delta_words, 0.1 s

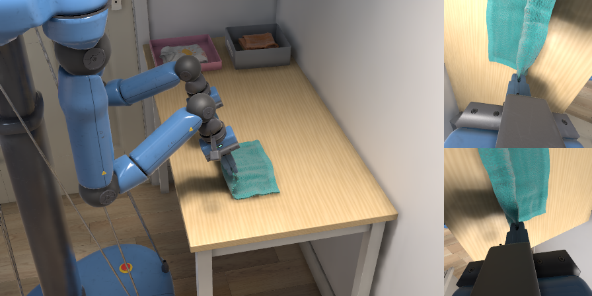R 23 1000 1252, 35 93 7, 91 -36 20, 5. L -21 1000 1457, 35 93 7, -91 36 -19, 5. Base. Camera 1093, 0 60 80, 100 0 0

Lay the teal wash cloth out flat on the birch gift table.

R left 15 down 17 near 4 tipnear 1 tipleft 3 open 1 L left 16 down 18 near 3 tipnear 1 tipleft 3 open 1 B500500500
